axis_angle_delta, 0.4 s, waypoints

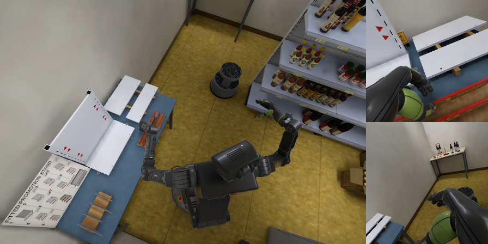R 391 -319 491, 36 79 -50, 92 -38 7, 96, tips 15 -12 123, 21 106 124, 4 106 125, -13 107 122, -28 104 102. L 529 412 96, 30 -16 -94, -48 -88 0, 19, tips 15 -30 125, 24 -64 125, 6 -63 126, -10 -40 66, -21 -39 60. Base. Camera -26 292 1394, 38 -13 -91, -15 -99 8

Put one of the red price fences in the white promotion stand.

right position: 0.0 0.0 0.0; rotation: -0.11 -0.86 0.50 0.1
left position: 0.2 0.1 -5.1; rotation: -0.73 -0.02 -0.69 0.8; gripper: 1.8; thumb: 0.0 0.0 0.0; index: 0.0 0.0 0.0; middle: 0.0 0.0 0.0; ring: 0.0 0.0 0.0; little: 0.0 0.0 -0.1
base: 0.0 0.0 0.0
